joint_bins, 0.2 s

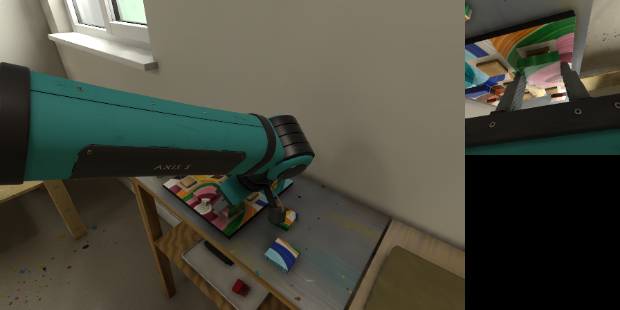R joints 18 0 113 32 76 -111, 615 -64 47, 7 52 -85, -99 14 0, 51. Camera 282 -315 448, 68 49 -55, 58 -81 0

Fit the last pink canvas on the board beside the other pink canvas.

128 129 129 128 127 127 98
